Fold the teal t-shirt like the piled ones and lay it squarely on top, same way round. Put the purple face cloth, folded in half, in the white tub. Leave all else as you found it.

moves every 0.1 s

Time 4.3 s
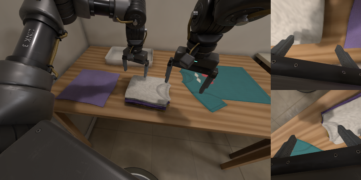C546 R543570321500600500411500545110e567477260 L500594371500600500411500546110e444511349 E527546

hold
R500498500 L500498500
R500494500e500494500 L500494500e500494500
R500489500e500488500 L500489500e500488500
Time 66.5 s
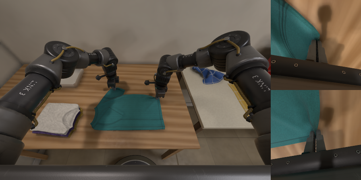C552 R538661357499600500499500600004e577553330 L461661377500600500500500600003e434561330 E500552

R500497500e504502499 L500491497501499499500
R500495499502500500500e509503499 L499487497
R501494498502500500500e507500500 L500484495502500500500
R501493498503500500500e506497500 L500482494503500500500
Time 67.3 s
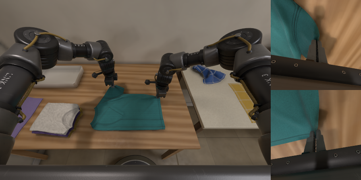C552 R538656355500600508499492600004e583550329 L461648371500600507499493600003e421549329 E500552

R500491496504500500500 L500478485504500500500
R500492495504500500500 L500479482504500500500
R500492495505500500500 L500481480504500500500
R500492494505500500500 L500482478504500500500e485483495
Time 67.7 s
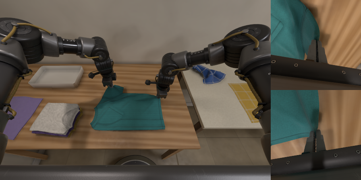C552 R538652354500599514499486599004e585547329 L461639364500599513499487599003e414542328 E500552

R500493494505500500500 L500484476504500500500e487483495
R500494493505500500500 L500486475504500500500
R500496492505500500500 L500489474504500500500
R500496492505500500500 L500491473504500500500
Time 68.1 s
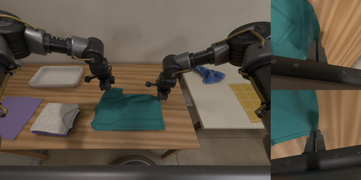C552 R538650351500598521499479598004e586545328 L461633354500598520499480598002e409537326 E500552

R500497493505500500500 L500495471504500500500
R500498493505500500500 L500498470504500500500
R501500492505500500500 L500501471505500500500
R501502492505500500500 L501505472505500500500
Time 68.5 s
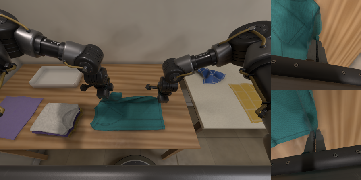C552 R538649347500596528499472596004e587545328 L461632342501596527499473596002e408536325 E500552

R500503492506500500500 L500509472504500500500
R500504493506500499500 L500511474504500500500e516507505
R500505493505500499500 L500514475504500500500e520508506
R500505494504500500500 L500516478504500501500
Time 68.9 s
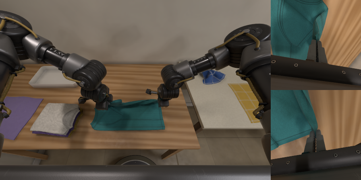C552 R538651344500593536499464593004e585547329 L461637330501594533499467594002e413539327 E500552

R500505494505500501500 L500518479504500501500
R500506495505500500500 L501518481504500500500
R500507495504500500500e498514500 L501519483504500500500e529515505
R499507496504500500500e502517500 L500520486504500500500e535511503
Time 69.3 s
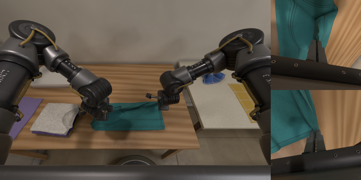C552 R538653342500591542499458591004e584551329 L461644322500592539499461592002e424546330 E500552

R500506497504500500500e502516500 L500519488504500500500e533515503
R501507498504500500500 L500518490503500500500e525518501
R500506498504500500500 L500517492503500500500e523519500
R499505498503500500500 L499516494503500500500e525514499
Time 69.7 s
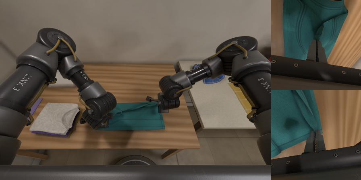C552 R538656341500588547499453588004e584556329 L461652318500590543499457590002e436552330 E500552

R499504499503500500500 L500514495e527509498
R501506498 L500513495502500501500e522510498
R501504499502500500500 L500509497502500501500e516510499
L501505499e507506500
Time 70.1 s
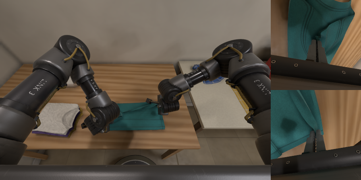C552 R538658341500587550500450587004e583559329 L461657316500589546499454589002e445557330 E500552

hold
hold
hold
L500499497
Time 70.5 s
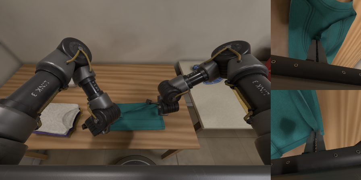C552 R538658341500587550500450587004e583560329 L461658316500589546499454589002e445558330 E500552

R500499499 L500499494
R500499498 L500499493
R500499497500500500514 L499499493499500500516
R500499498 L499499495
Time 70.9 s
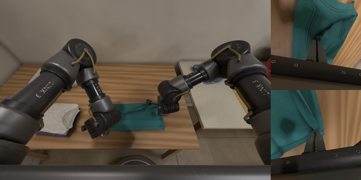C552 R538658340500587550500450587004e582559329 L461658314500589546499454589008e449558329 E500552

R500498499500500500532 L500499498499500500528
R500496498499500500500 L500498498
R500495496498500500519 L500496498498500500508
R500492495497500500500 L500493497497500500500
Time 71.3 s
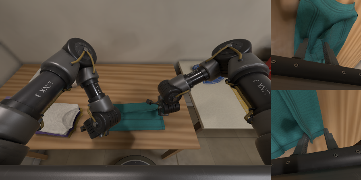C552 R538656339500587549500451587040e582558329 L461657313500590544499456590040e449557329 E500552

R500490494495500499500 L500491497496500500500
R500486494493500499500 L500488496494500500500
R500483493492500500500 L499484495493500500500
R500480493490500500500 L498480496491499500500
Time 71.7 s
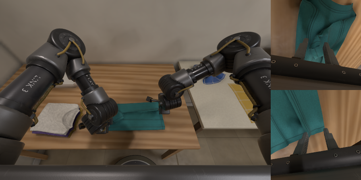C552 R538651336500591540499460591040e584552329 L461652311500593537499463593040e441550330 E500552

R500479494489500500500 L497478497489497499500
R500480497491500500500 L493478499490495498500
R500483499493500500500 L490480500491494498500
R501485500494500500500 L488481502492493498500
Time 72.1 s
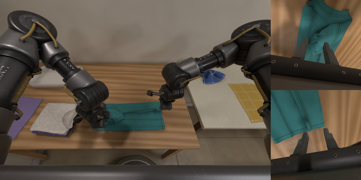C552 R538643335500596528499472596040e588543328 L458643310500597524493476597040e424539329 E500552

R501484501494500500500 L486479503492492498500
R502483501494500500500 L484479503492490498500
R502481501494500500500 L482479504492489498500e462475483
R502481500494500500500 L481480505493489499500e465477483
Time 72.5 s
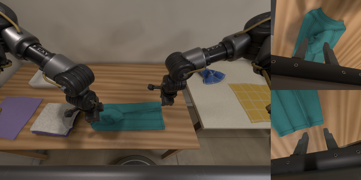C552 R539635335500598520499480598040e591537326 L452634312500599513479488597040e407529323 E500552

R503480500494500500500 L481479505493488499500
R503481501494500500500 L480480506494488499500
R503482502494500500500e504484495 L480482507496488499500
R503482503494500500500 L479483508497487500500
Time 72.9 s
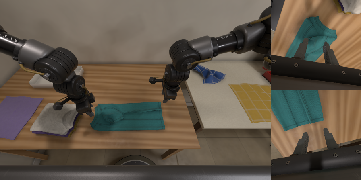C552 R540627336500599511499489599040e594530324 L443625314501600504462496592040e393521315 E500552

R503482504494500500500 L479485509497486500500
R504484505495500500500 L480487510498486500500e476497484
R504485506495500500500 L480488511498486500500e476503485
R504486507496500500500 L481489511499487500500e480502486
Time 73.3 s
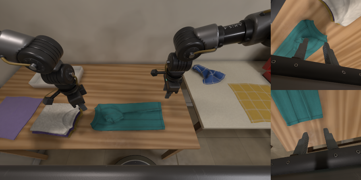C552 R541620338500600503499497600040e595526322 L434619318500600501444499583040e382520308 E500552

R503488506496500500500 L483491509499489500500
R502492504 L490494506500493500500
hold
hold
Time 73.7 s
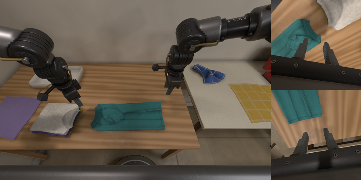C552 R542617339500600500499500600040e596524322 L430617321501600500435500576040e378519304 E500552

R501501500
hold
hold
B497500495
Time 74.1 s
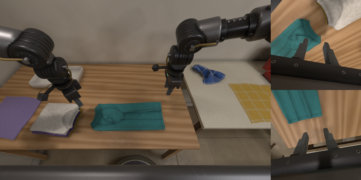C552 R543617339500600500499500600040e596524321 L430617321500600500435500576040e378519304 E500552

B489500482
B480501467
B476501460
R503498496 L503498497 B480501469
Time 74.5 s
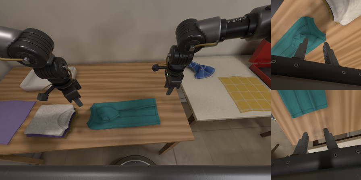C552 R543617339500600500499500600040e596524321 L430617321501600500435500576040e378519304 E500552

B491500486
R497501503 L497502503
L495503505499500500500
L498502502
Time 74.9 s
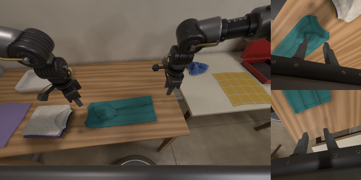C552 R543617339500600500499500600040e597524321 L430617321500600500435500576040e379519304 E500552

R501499498
hold
hold
hold
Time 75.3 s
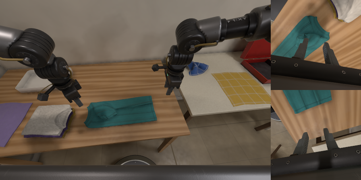C552 R542617340500600500499500600040e595524322 L430617321500600500435500576040e378519305 E500552

hold
hold
hold
R500500502500503500500 L505500498500503500500
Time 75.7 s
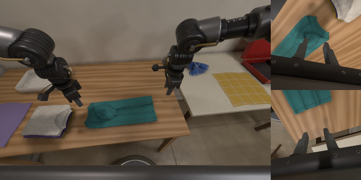C552 R542617339500600500499500600040e596524322 L430617321500600500435500576040e378519305 E500552

R498502506500506500497 L509501498501506500497
R497503509500507500500 L512501498501508500500
R497503510500507500500 L513501498501509500500
R497502509500508500500 L514501497501510500500
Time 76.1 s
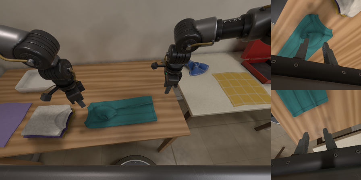C552 R541618342500600499508501600037e594525322 L435617320500600501444499583037e382519307 E500552

R497502509501509500500 L515502497501510500500
R496503509501509500500 L516502497501510500500
R496504510500509500500 L516502497501511500500
R496504511500509500500 L517502497501512501500
